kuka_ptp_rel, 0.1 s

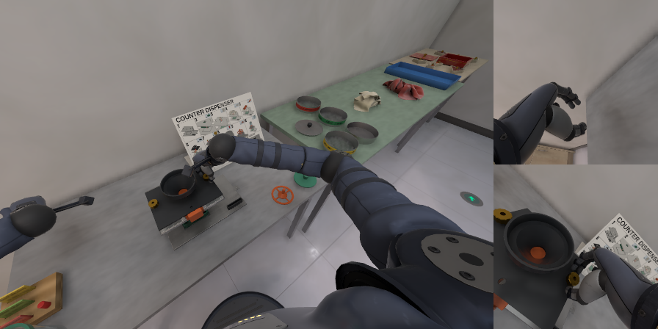R joints 61 29 -69 105 41 -74 45, 553 -33 172, 1 0 -100, 91 42 1, 35, tips 15 22 124, 24 72 125, 6 72 125, -10 40 66, -21 39 60. L joints 69 66 -92 101 14 -74 77, 577 483 152, 12 48 -87, -87 -38 -33, 38, tips 15 -20 124, 24 -73 126, 6 -73 125, -10 -40 66, -21 -39 60. Torso joints 691. Base. Head -21 47. Camera 125 -28 662, 64 -24 -73, -35 -94 0

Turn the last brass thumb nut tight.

R: GRIP(28.4)
R: SET_thumb({thumb_x 0.0, thumb_y 1.3, thumb_z 0.0})
R: SET_index({index_x 0.0, index_y -2.6, index_z 0.0})
R: SET_middle({middle_x 0.0, middle_y -2.9, middle_z 0.0})
L: GRIP(37.8)
